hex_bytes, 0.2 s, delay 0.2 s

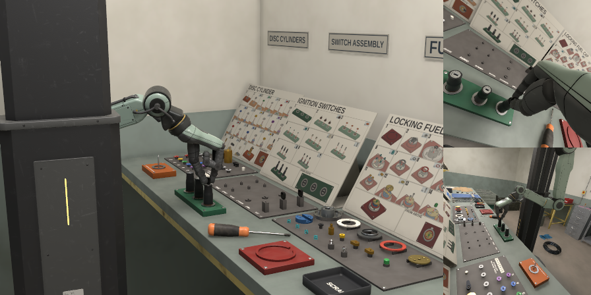R -41 430 1538, 6 100 1, 96 -6 28, 0, tips 19 46 149, 22 67 150, 8 54 75, -13 51 67. Base. Camera 1347, 0 22 98, 100 1 0

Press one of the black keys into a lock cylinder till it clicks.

800800800800800800F698007A38007F38557F38007E68278007FA834800800800
